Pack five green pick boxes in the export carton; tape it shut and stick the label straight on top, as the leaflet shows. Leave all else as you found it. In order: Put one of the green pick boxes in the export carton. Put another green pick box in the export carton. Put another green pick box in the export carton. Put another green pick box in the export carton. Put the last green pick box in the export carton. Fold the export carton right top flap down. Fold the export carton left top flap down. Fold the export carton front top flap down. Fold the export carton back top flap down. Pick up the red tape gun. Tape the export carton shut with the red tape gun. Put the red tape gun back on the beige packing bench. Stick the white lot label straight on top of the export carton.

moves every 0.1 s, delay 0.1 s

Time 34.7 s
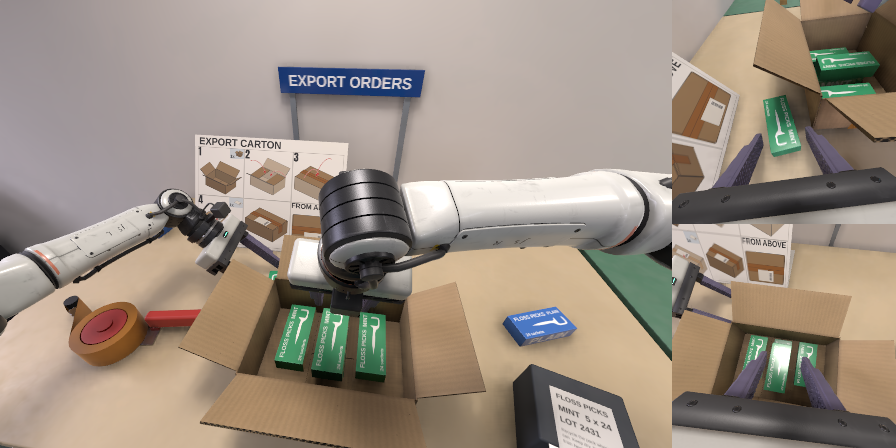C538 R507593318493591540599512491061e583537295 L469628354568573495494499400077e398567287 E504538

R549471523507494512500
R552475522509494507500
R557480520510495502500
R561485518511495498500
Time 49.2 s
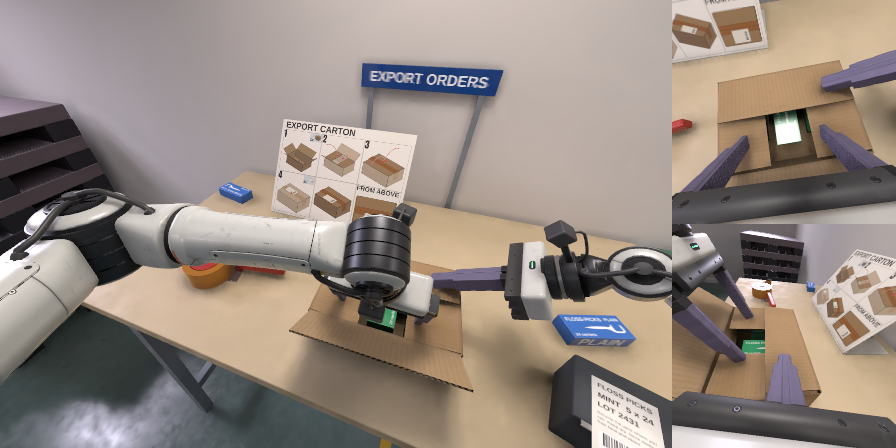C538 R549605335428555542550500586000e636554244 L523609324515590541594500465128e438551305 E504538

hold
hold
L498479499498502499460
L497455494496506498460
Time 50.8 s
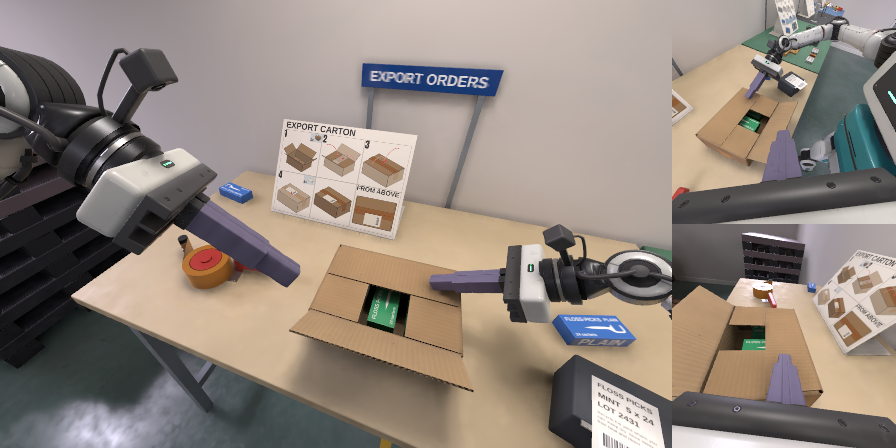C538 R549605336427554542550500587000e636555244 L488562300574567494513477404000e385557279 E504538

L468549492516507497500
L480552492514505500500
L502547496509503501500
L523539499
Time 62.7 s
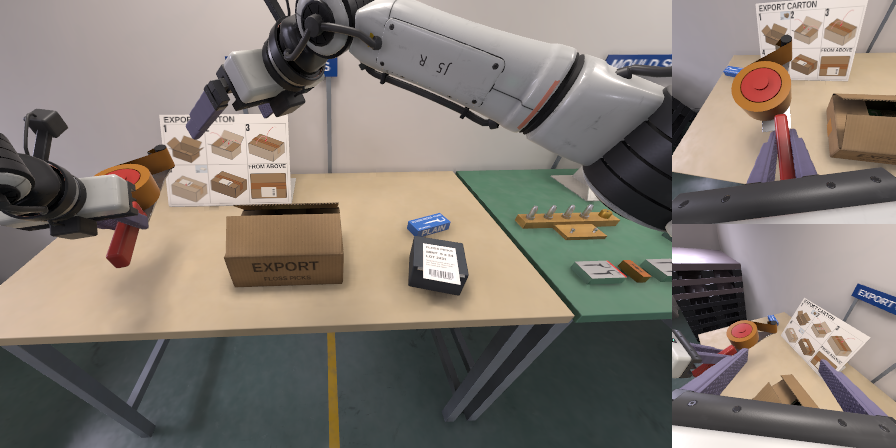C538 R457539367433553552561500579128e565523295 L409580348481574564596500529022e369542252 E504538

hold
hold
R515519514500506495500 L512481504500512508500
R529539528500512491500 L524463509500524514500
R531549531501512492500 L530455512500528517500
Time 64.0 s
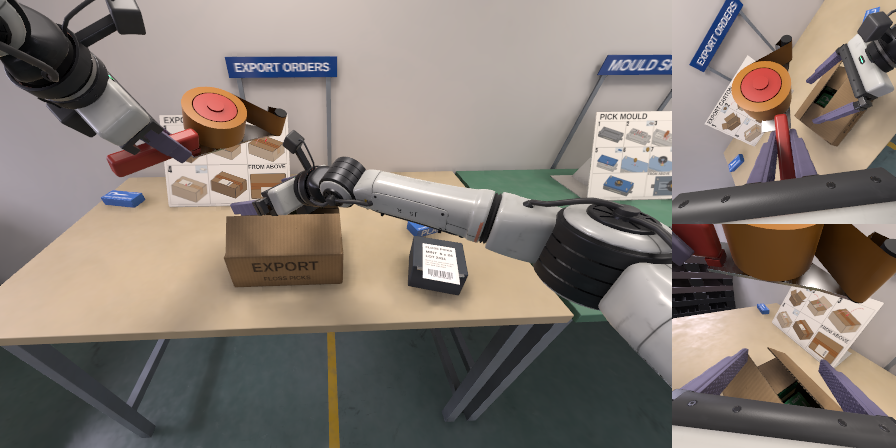C538 R459586380431544558564499577128e566551297 L437547359502571570567552446022e381531273 E504538

R499534499500503500500 L537483515504524519500
R498530498499508500500 L537487514505523519500
R498526499499513500500 L536489514505522519500
R497523500500515500500 L537493515504522519500
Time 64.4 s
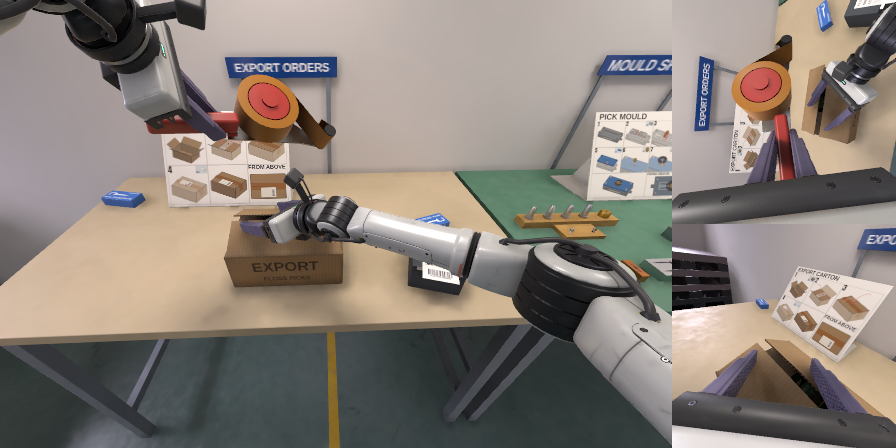C538 R457599380433542561568500574096e563563295 L453540366507570571525568431022e391525283 E504538

R498521501500514499500 L540496515504522520500
R501516502499509499500 L542500515505522522500
R503510501499504499500 L543502515505521522500
L543506515505520522500
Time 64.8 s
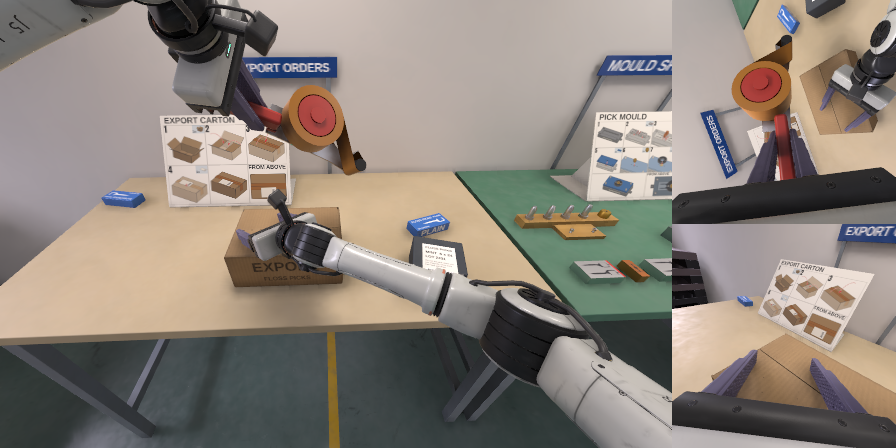C538 R456605380444541572579500561096e557574291 L471539373507570571477571433022e404521292 E504538

L543508514505520523500
L543510513505520524500
L544512512505519524500
L544515511506517525500
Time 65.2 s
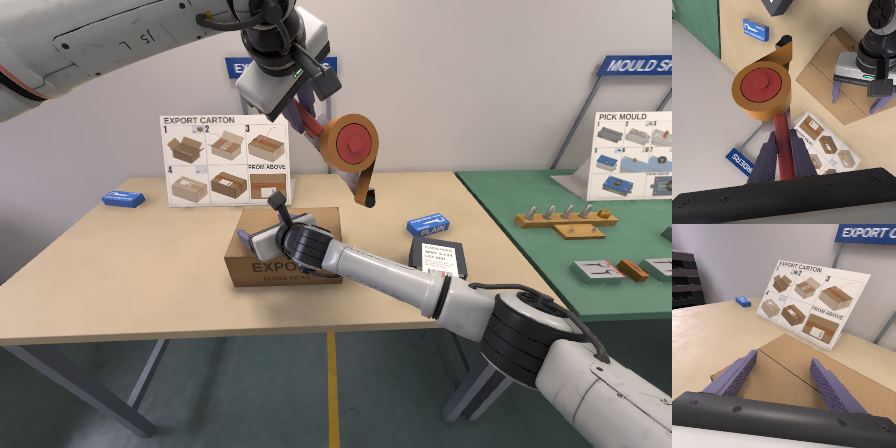C538 R456605380445540573580500561096e557575291 L492543379503567574430554453022e427517300 E504538

L543516510506517525500
L544518509506516525500
L543520508506515526500
L544522508507515527500
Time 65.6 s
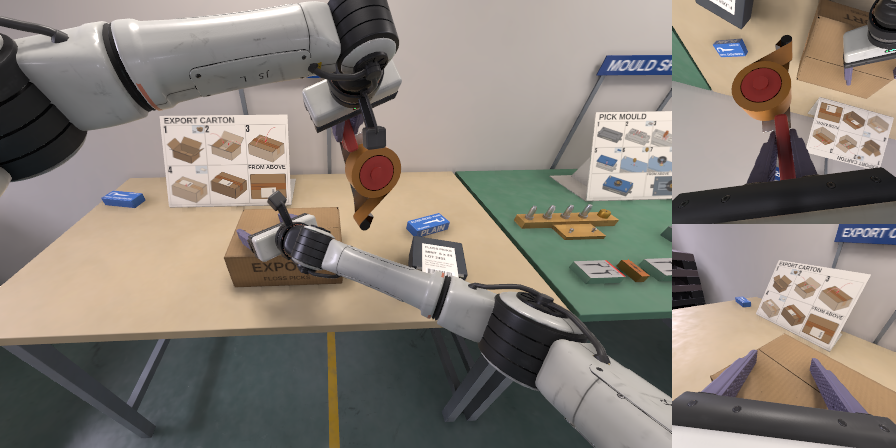C538 R456605380445540573580500561096e557575291 L509550383496561579407527474022e443516301 E504538

L542521508507515526500
L528514505504510517500
R502510501 L510505502501504506500
hold
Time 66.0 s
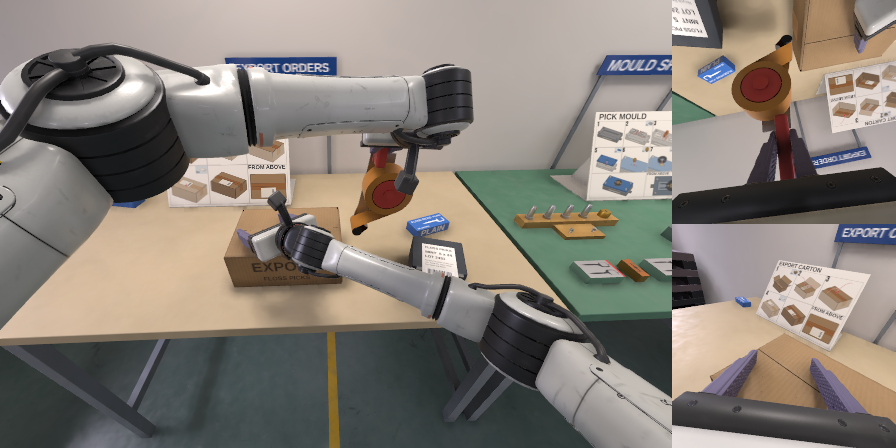C538 R456605380445540573580500561096e557575291 L526558385491552585400492494022e462520299 E504538

hold
L499501501500500499500
hold
L499506502
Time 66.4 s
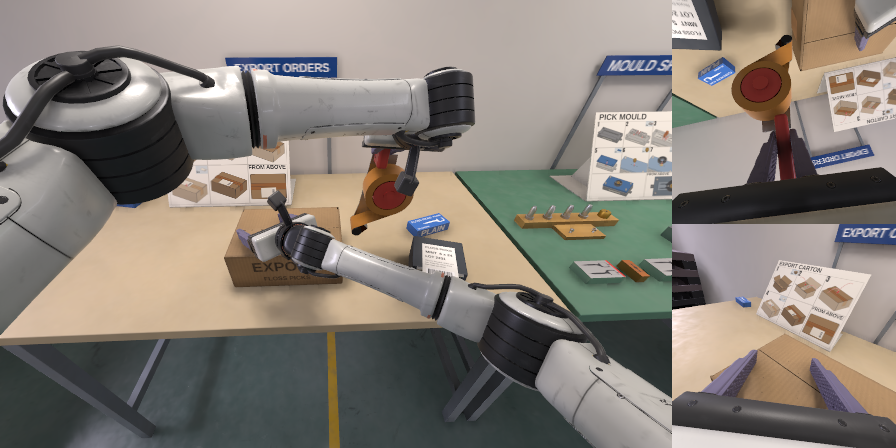C538 R456605380444540573580500561096e557575291 L526558386492552585400492495022e462520300 E504538

L498520502500499501500
L497532503499500503500
L497535503499500504500
L494527502
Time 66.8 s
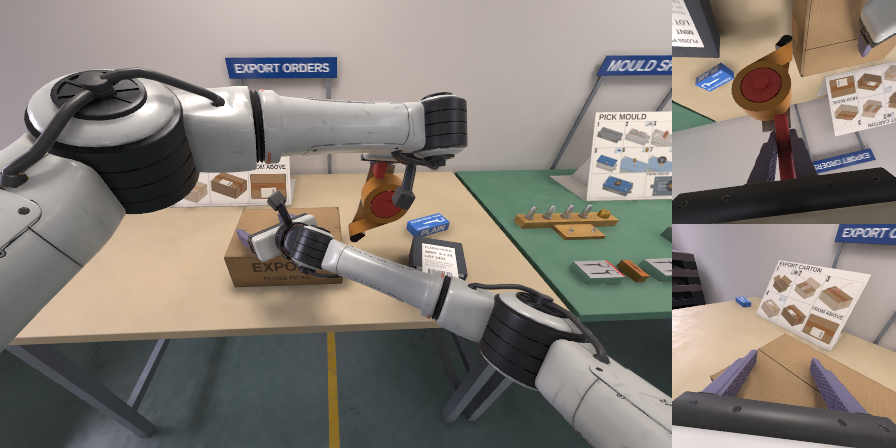C538 R456605380444540573580500561096e557575291 L526566386491552585401490495022e463524301 E504538

L490514500500500501500
L486503500
L485500500
L487499500
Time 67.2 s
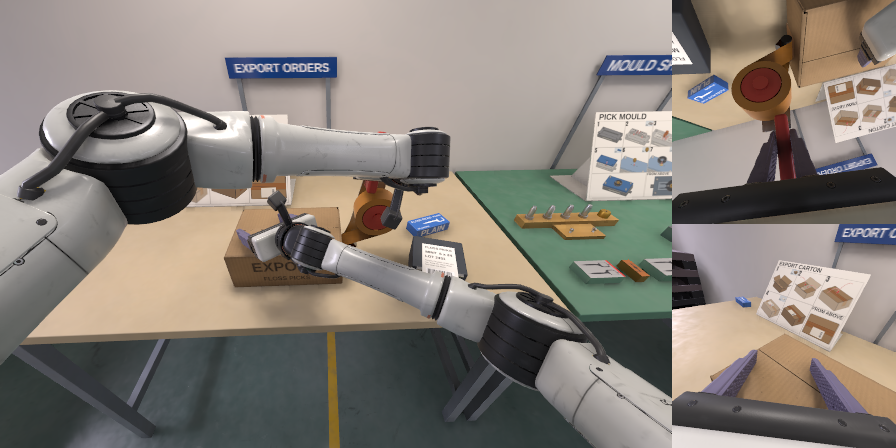C538 R456605380444540573580500561096e557575291 L522574386490552585401488495022e460526302 E504538

L490497501
L492494501
L492488501500499504500
L491483501500499503500
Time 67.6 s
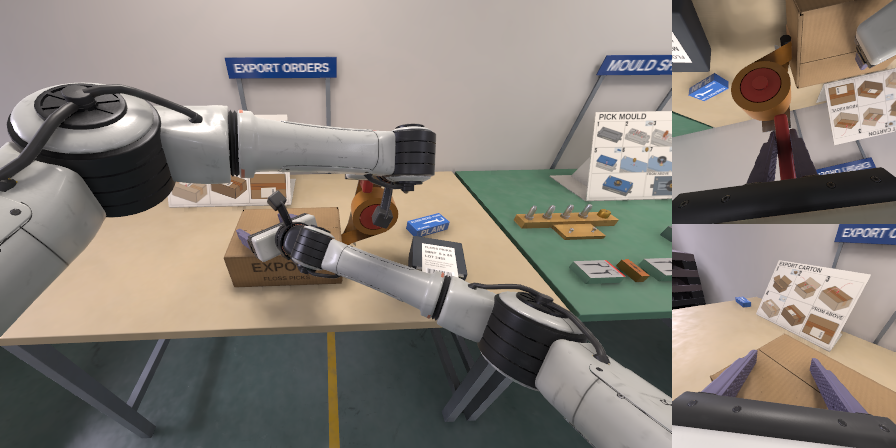C538 R456605380444540573580500561096e557575291 L519572386492553585400492496022e455524302 E504538

L491482502
L491482502500499504500
L491482502500499504500
L489483501500499503500
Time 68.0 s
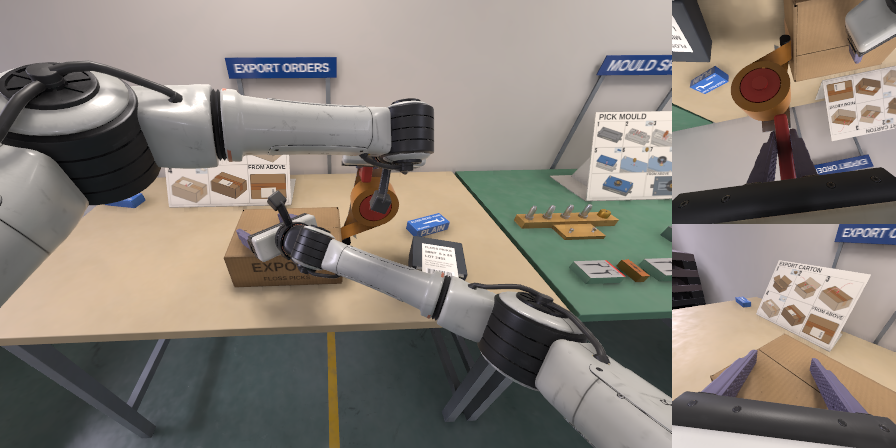C538 R456605380444540573580500561096e557575291 L518565386493553584400494496022e453521302 E504538

L486484501501499500500
L482485501501499498500
L476488501501499496500
L470491501500499494500
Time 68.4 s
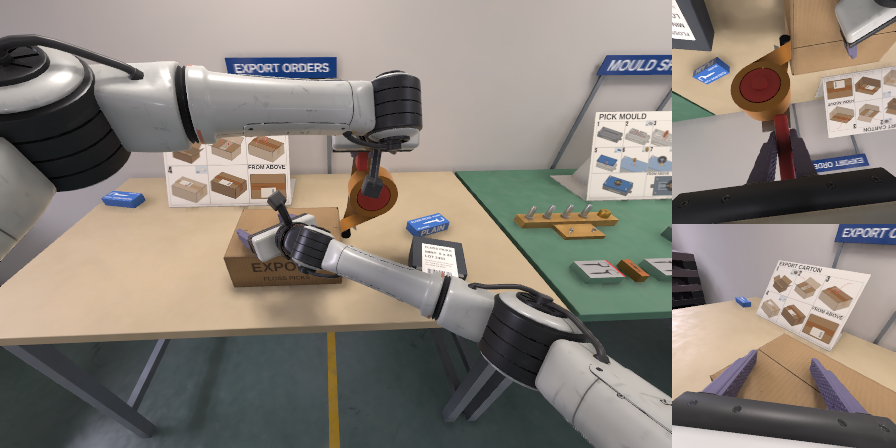C538 R456605380444540573580500561096e557575291 L515559386497553585400501496022e447518302 E504538

L466497500500499492500
L462500500500499492500
L461503500499499493500
L463505500499500492500
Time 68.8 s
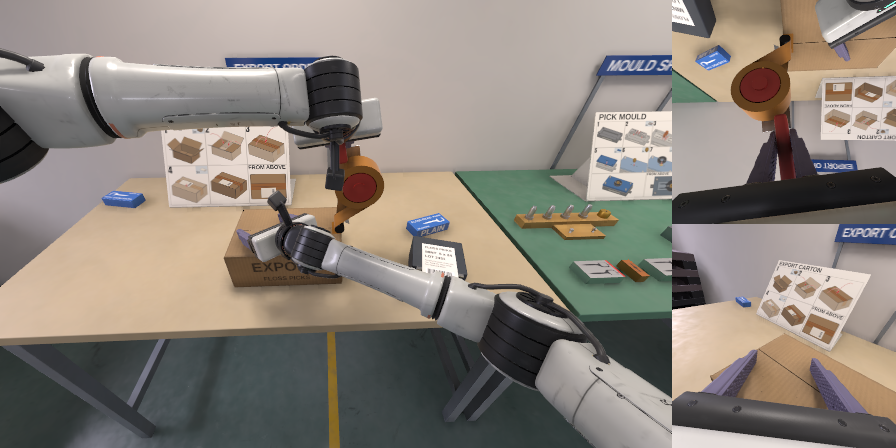C538 R456605380444540573580500561096e557575291 L501555385504551586401516495022e429518301 E504538

L464505499500499491500
L463506499500499492500
L464506500500500493500
L469506500499500494500
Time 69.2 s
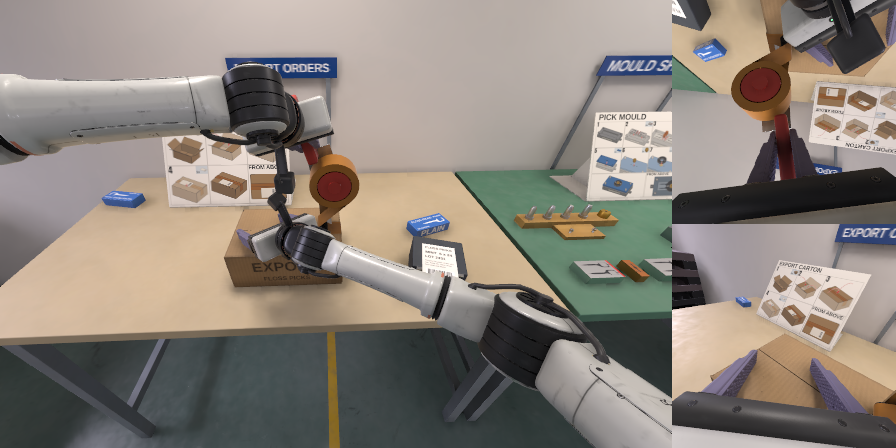C538 R456605380444540573580500561096e557575291 L486555384511550586404529495022e410521296 E504538

L483505501
hold
L500504502
hold
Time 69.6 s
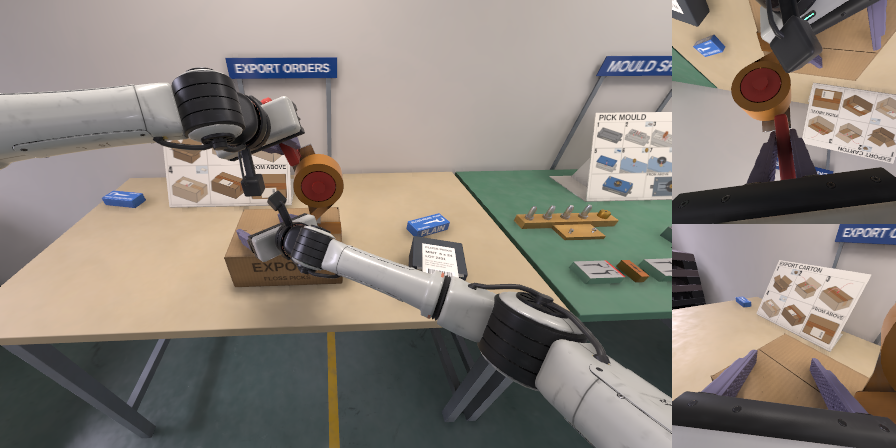C538 R456605380444540573580500561096e557575291 L478556384514549586406534495022e402524292 E504538

R502507501e500495502 L499504501500500500500
R502500501e501492504
R505494496497499498460e509490505 L500504502
R511492480497493497460e528487506
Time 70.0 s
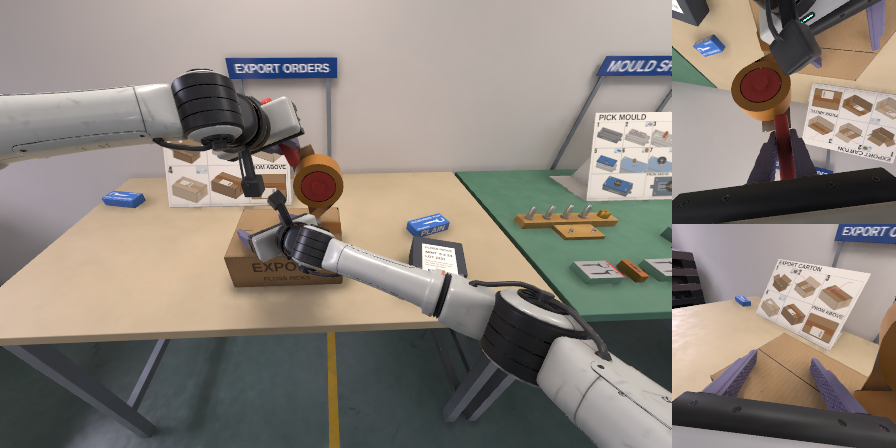C538 R456604379445542572580500560096e559573292 L478556384514549586406535496022e402524291 E504538

R516494468496487496460e541484505 L500504501
R518501465495486496500e540484503
R513506472496489497460
R506512485497494498460
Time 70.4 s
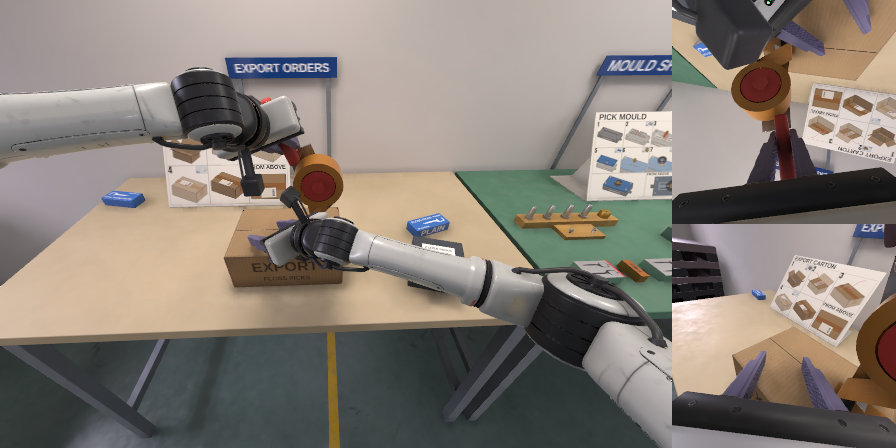C538 R463603367437548561569500572056e574568293 L478556384514549586406535496022e402524291 E504538

R501514496498497499460 L492505501500500499500
R500509500499499499460 L475507500500500496500
R501509500499500499500 L460509500500500493500
R501509501499501499465 L454510500500500493500
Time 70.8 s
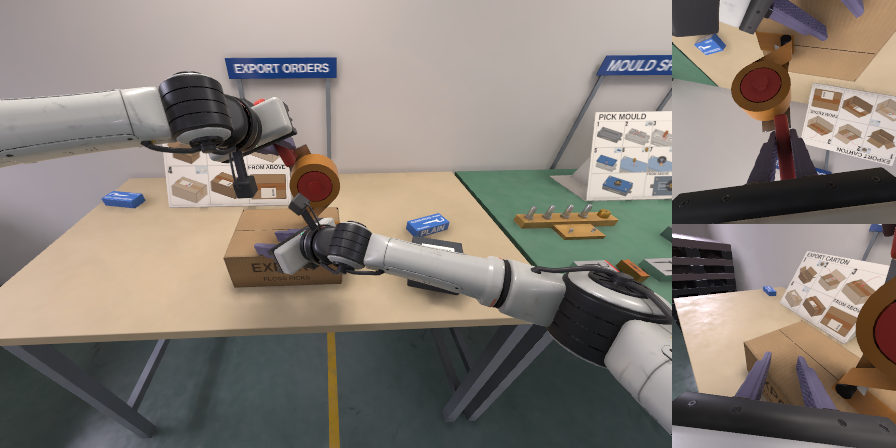C538 R463605364434549557566500575035e575568293 L474556384516548586408538496022e397526289 E504538

L454511500499500494500
L454511500499499494500
L454511500500499494500
L454511500500500494500
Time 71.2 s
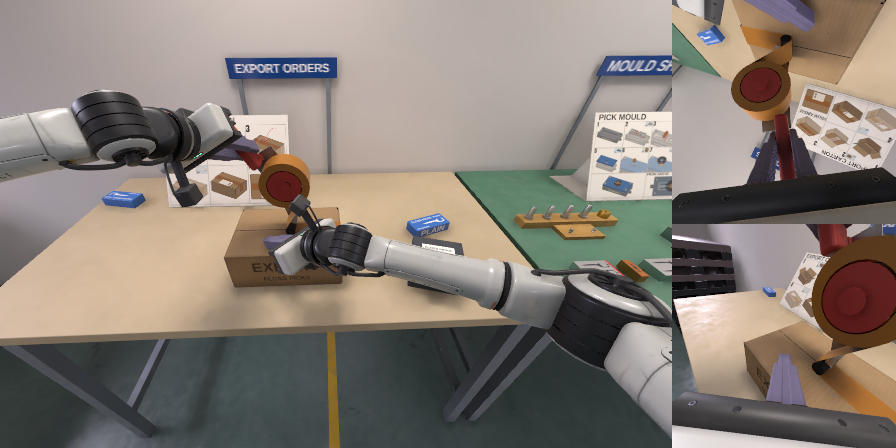C538 R463605364434548558566500575000e575569293 L455559383523545586414551496022e382533276 E504538

L454512500499500494500e481508471
L456512500499499494500e484504472
L458513500500499495500
L458514500500499495500
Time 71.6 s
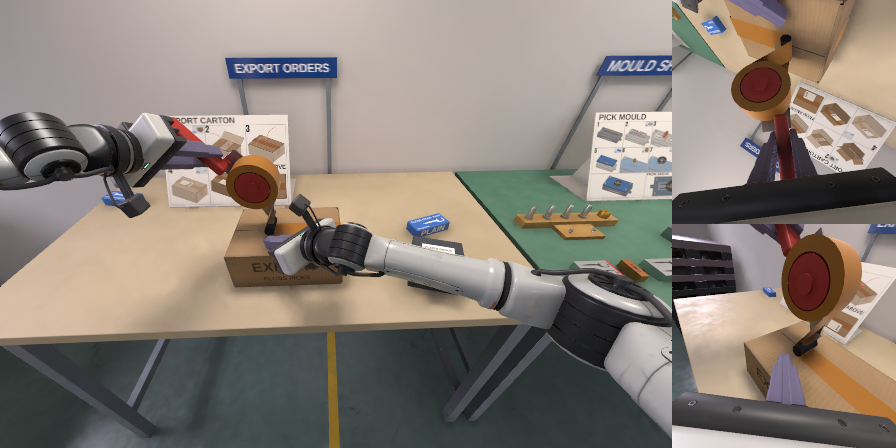C538 R463605364434548558566500575000e575569293 L436561382530541586422563497022e373536263 E504538

L458515500499500494500
L458515500499500494500
L460513501500499496500
L467509501500499499500
